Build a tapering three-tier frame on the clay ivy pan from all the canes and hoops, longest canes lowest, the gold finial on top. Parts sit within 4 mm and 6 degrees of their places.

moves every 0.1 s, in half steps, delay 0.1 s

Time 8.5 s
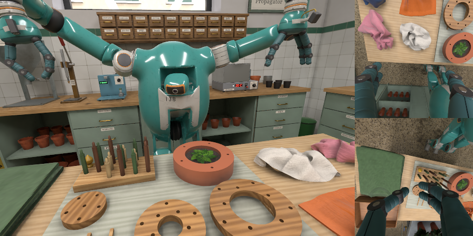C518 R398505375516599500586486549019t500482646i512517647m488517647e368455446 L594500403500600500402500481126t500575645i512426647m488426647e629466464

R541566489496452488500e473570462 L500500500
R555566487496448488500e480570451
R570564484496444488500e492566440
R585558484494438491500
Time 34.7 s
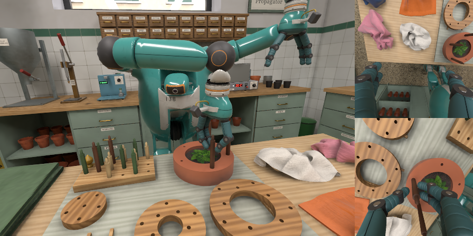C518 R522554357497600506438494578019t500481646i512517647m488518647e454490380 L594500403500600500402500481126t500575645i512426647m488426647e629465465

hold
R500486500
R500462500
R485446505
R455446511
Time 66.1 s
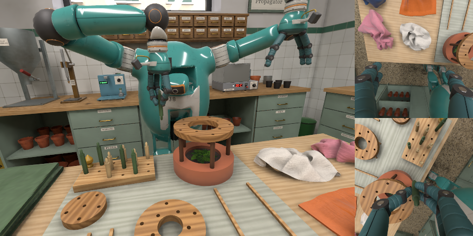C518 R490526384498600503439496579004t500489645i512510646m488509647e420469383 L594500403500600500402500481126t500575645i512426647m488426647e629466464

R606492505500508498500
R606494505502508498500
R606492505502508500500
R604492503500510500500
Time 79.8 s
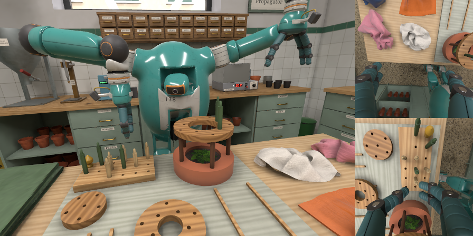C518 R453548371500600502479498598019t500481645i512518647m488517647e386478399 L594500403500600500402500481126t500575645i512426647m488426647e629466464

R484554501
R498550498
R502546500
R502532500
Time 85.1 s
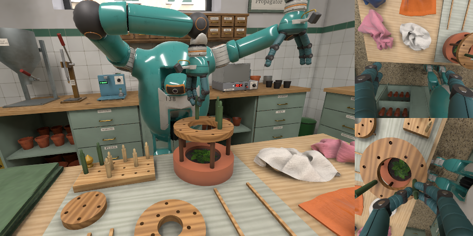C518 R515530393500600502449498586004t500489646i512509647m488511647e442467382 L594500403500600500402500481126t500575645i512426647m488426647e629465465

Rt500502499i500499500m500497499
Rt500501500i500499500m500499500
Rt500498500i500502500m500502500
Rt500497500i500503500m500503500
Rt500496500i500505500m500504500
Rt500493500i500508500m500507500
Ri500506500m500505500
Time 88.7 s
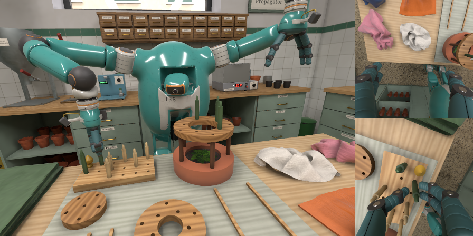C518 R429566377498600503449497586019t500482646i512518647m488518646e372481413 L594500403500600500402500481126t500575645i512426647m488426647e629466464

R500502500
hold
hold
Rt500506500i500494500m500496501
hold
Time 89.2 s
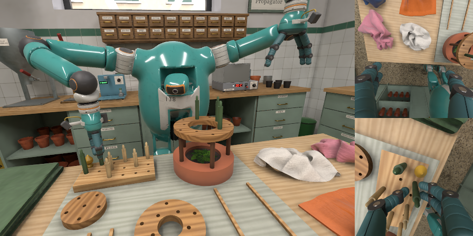C518 R429567377498600502449497586017t500483646i512517647m488517647e372481413 L594500403500600500402500481126t500575645i512426647m488426647e629466464

Rt500506500i500494500m500495500
Rt500506500i500494500m500494500
Rt500506500i500494500m500494500
Rt500501500i500494500m500499500
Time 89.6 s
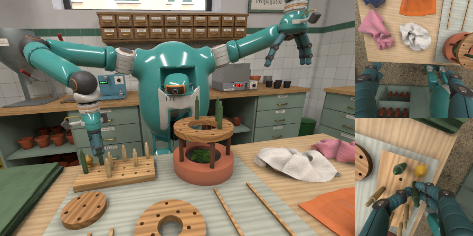C518 R429567377498600502449497586005t500489646i512510647m488513648e372481413 L594500403500600500402500481126t500575645i512426647m488426647e629466464

Rt500503498i500498499m500497498
Rt500505497i500499498m500494497
R500492500i500500499
R500478500
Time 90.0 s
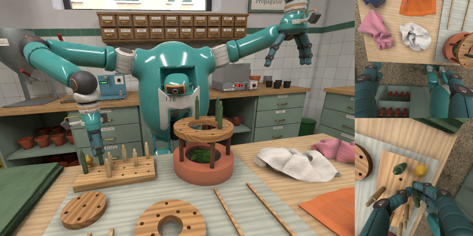C518 R429567377498600503449497586003t500490646i512508646m488513647e372481414 L594500403500600500402500481126t500575645i512426647m488426647e629466464

R502462500i500499500m500495499
R506452499e501478506
R521444494e509476494
R547438492
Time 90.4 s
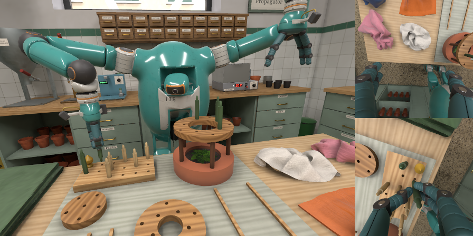C518 R431556377499600502449497586003t500490645i512508646m488513648e372477414 L594500403500600500402500481126t500575645i512426647m488426647e629465465

R571442488
R587452486
R595460484
R595462484
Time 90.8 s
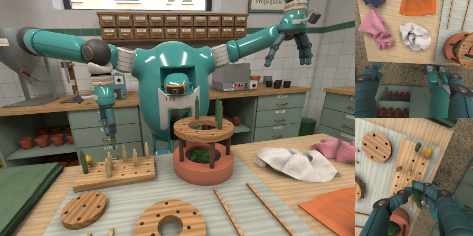C518 R449545374499600502449497586003t500490645i512508646m488513648e383476402 L594500403500600500402500481126t500575645i512426647m488426647e629466464

R595462486e575490441
R595462486e580486446
R595460486e583486452
R595462484502500500500
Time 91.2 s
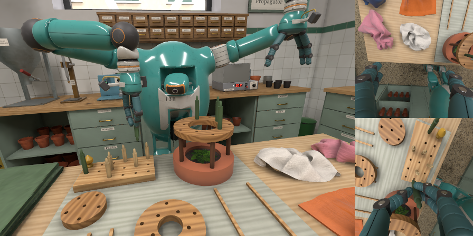C518 R470536370498600503449497586003t500490645i512508646m488513648e400473390 L594500403500600500402500481126t500575645i512426647m488426647e629465464

R595462484
R595462484
R593462485
R593462487
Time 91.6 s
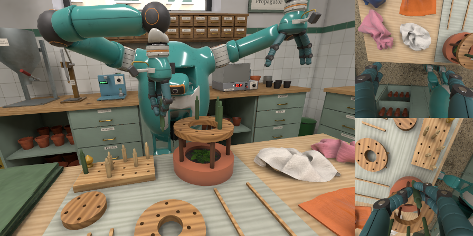C518 R491528367498600504449496586003t500490645i512508646m488513648e420471383 L594500403500600500402500481126t500575645i512426647m488426647e629465464

R593464487
R593466485
R571486488
R537514494t500504499m500494497
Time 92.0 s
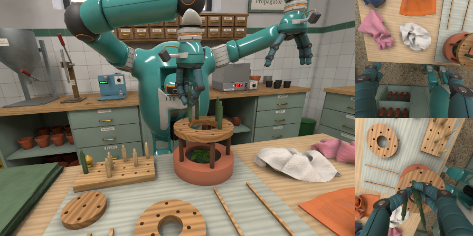C518 R510522364498600504449496586003t500490645i512508646m488513648e439469381 L595500403500600500402500481126t500575645i512426647m488426647e629465464

R512526498
hold
hold
R500500500
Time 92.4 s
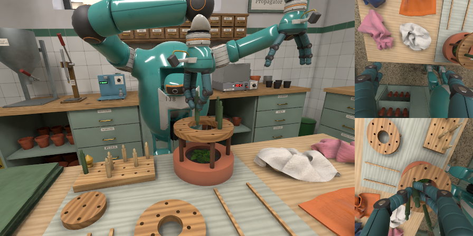C518 R512525364499600503449496586003t500490646i512508646m488512647e441470381 L594500403500600500402500482126t500575645i512426647m488426647e629466464

hold
hold
R498514500
R496526501
R496526501
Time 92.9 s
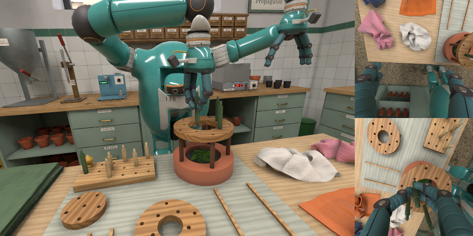C518 R511527364499600503449496586003t500490646i512508646m488512647e440472381 L594500403500600500402500481126t500575645i512426647m488426647e629466464

R500522500
R500524500
R500526500
R500516500
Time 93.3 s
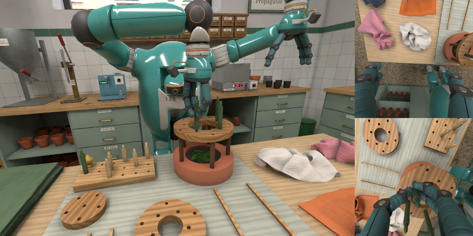C518 R511532364499600503449496586003t500490646i512508646m488512647e440475380 L594500403500600500402500481126t500575645i512426647m488426647e629466465

R500506500
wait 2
Rt500502499i500500501m500497499
Rt500499500i500501500m500500501
Rt500498500i500502500m500502500
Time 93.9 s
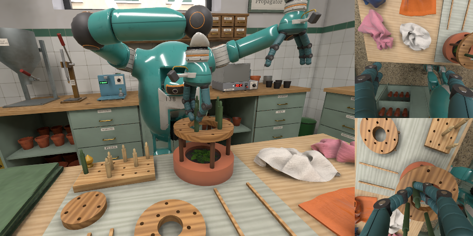C518 R511534364499600503449496586004t500489646i512508647m488513647e440475380 L594500403500600500402500481126t500575645i512426647m488426647e629466464

Rt500497500i500503500m500503500
Rt500496500i500505500m500504499
Rt500492500i500509500m500507500
Rt500494500i500507500m500504500
Rm500501500
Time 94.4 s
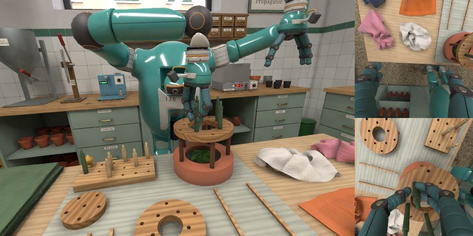C518 R511534364499600503449496586016t500483646i512514646m488519647e440475380 L594500403500600500402500482126t500575645i512426647m488426647e629466464

hold
Rm500498500
R500488500
R500466500
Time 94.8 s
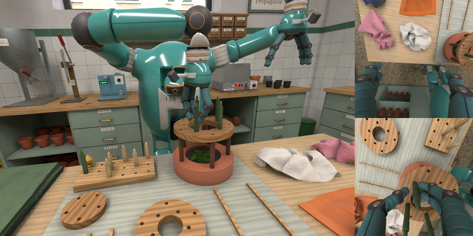C518 R511533364499600503449496586019t500481646i512517647m488518647e440475380 L594500403500600500402500481126t500575645i512426647m488426647e629466464

R492448499
R474442500
R447462501500502500500e451474508
R419498501500504500500e422490507
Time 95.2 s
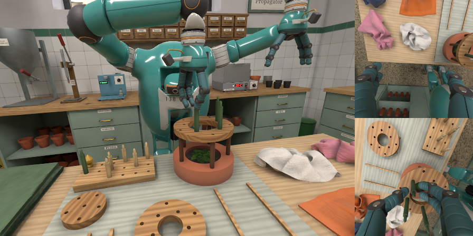C518 R505522364499600503450497586019t500481646i512517647m488518647e434469382 L595500403500600500402500481126t500575645i512426647m488426647e629465465

R403524500502504500500e406508510
R399534501502504500500
R401530500500504500500
R401532502500504502500
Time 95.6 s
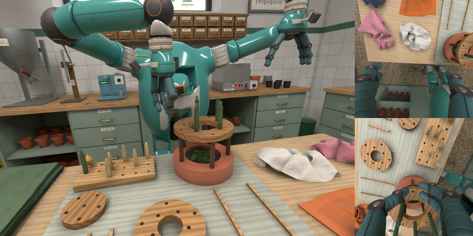C518 R483529364500600503453497588019t500481646i512517647m488518647e413471385 L594500403500600500402500481126t500575645i512426647m488426647e629466465

R401530502500504502500
R401532500500506500500
R401532500
R401532502500504500500
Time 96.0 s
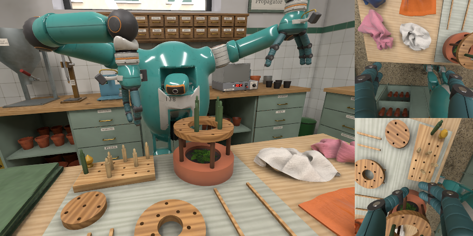C518 R461536364500600503456497590019t500481646i512517647m488518647e394474394 L594500403500600500402500481126t500575645i512426647m488426647e629466465

R401532502498504502500e432500552
R401532502498504502500
R403530500500504500500
R401530500500506500500
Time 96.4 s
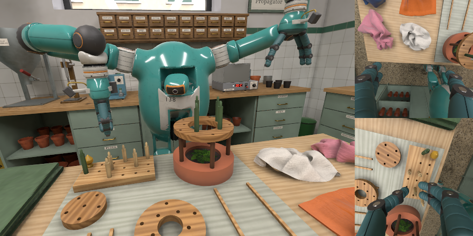C518 R439543365499600503459497591019t500481646i512517647m488518647e379475406 L594500403500600500402500481126t500575645i512426647m488426647e629466464

R407534501
R417540502500504500500
R441546500
R474552500
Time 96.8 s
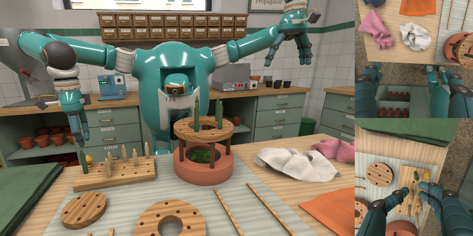C518 R422551365500600503461497592019t500481646i512517647m488518647e372476416 L594500403500600500402500481126t500575645i512426647m488426647e629466464

R496554501
R502554500
R502550500
R500544500
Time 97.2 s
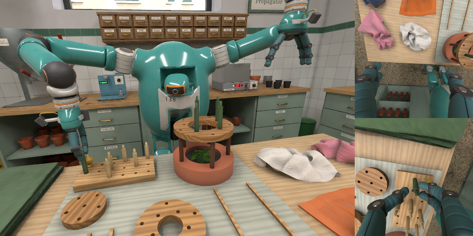C518 R421563365499600503461497592019t500481646i512517647m488518647e372480414 L594500403500600500402500481126t500575645i512426647m488426647e629466464

R500530500e505504493
R500514500
hold
hold
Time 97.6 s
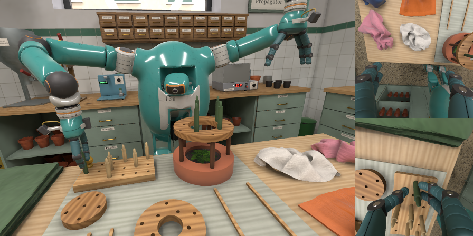C518 R421567365499600503461497592019t500481646i512517647m488518647e373481412 L594500403500600500402500481126t500575645i512426647m488426647e629465465

hold
Rt500506500i500495500m500494500
hold
Rt500506500i500495500m500494500
Rt500506500i500495500m500494500
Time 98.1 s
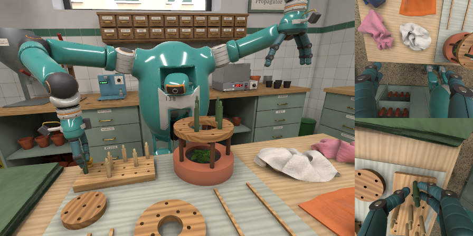C518 R421567365499600503461497592010t500486646i512514647m488513647e373481412 L594500403500600500402500481126t500575645i512426647m488426647e629465465

Rt500506500i500495500m500494500
Rt500502500i500495500m500494500
Rt500504498i500498499m500497498
Ri500498498
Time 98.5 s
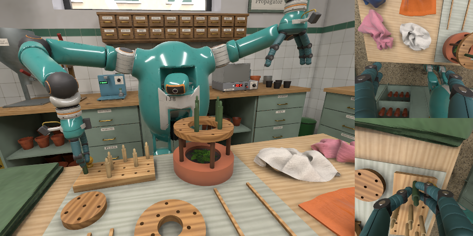C518 R421567365499600503461497592004t500489647i512510647m488509648e373481413 L594500403500600500402500481126t500575645i512426647m488426647e629465465

R500492500t500505497
R500478500t500504498
R502462500m500497499
R502450500
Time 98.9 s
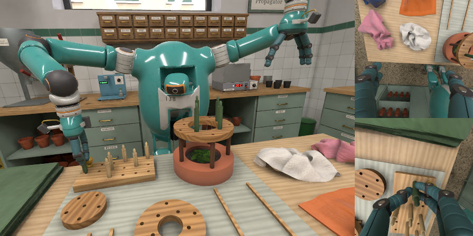C518 R421564365499600503461497592004t500490645i512511646m488510647e372479414 L594500403500600500402500481126t500575645i512426647m488426647e629465465

R514438502
R534428507
R557428511500498502500
R577444514500494502500
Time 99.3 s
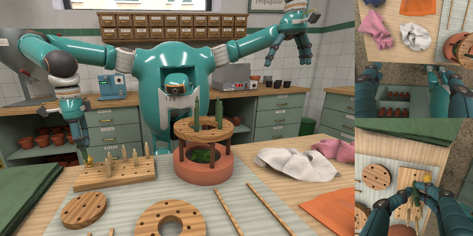C518 R426549366499600502461498592004t500490645i512511646m488510647e374475413 L594500403500600500402500481126t500575645i512426647m488426647e629465465

R592458517502490500500
R596466516502492500500e548490447
R596468518500492500500
R596468518500492500500
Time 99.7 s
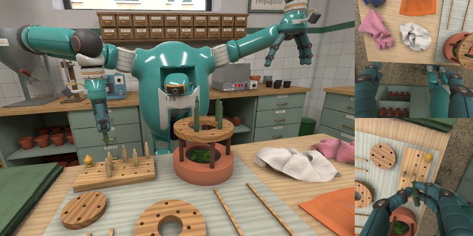C518 R446540370498600503456497590004t500490645i512511646m488510647e384473402 L594500403500600500402500481126t500575645i512426647m488426647e629466464

R596468518502494500500
R596470518502494500500
R596470516500492500500
R596470516500492500500
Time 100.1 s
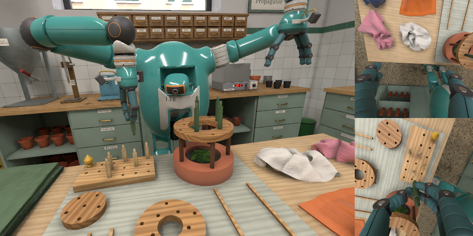C518 R468533374498600503451496587004t500490645i512511646m488510647e400472391 L594500403500600500402500481126t500575645i512426647m488426647e629466464

R596470518502494498500e584480466
R596470518502494498500
R596470516500492500500
R594470517500492500500
